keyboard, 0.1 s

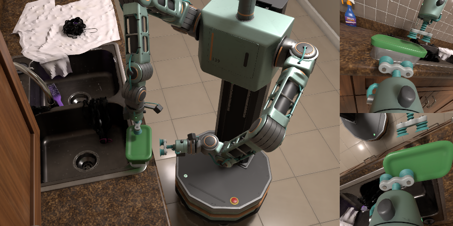R -126 1141 962, 0 100 2, 6 2 -100, 40. L -41 1199 906, -100 3 -4, -4 0 100, 40. Camera 1386, 0 74 67, 100 0 0

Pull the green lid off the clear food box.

R> d1 f3 s10 L> d14 r8 w1 l3
